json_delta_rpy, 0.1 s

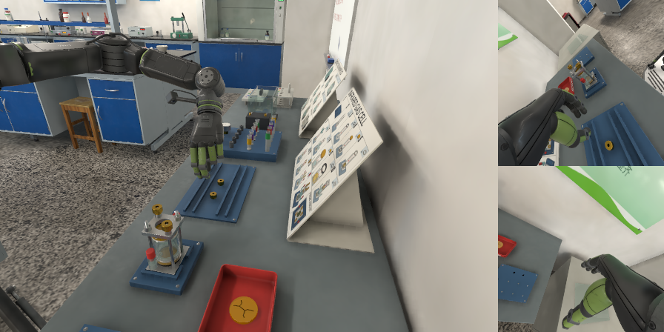R 501 -147 424, 0 0 -100, 100 0 0, 96, tips 15 -12 123, 21 106 124, 4 106 125, -13 107 122, -28 104 102. L 421 459 115, 12 -5 -99, -35 93 -9, 26, tips 15 -26 124, 24 -67 125, 6 -68 125, -10 -41 66, -22 -40 59. Base. Camera 787 -55 467, -38 79 -48, 90 44 1

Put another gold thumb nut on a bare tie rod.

{"left": {"position": {"x": -2.2, "y": 10.0, "z": -18.4}, "rotation": {"roll": 0.1, "pitch": 0.0, "yaw": 9.2}}}
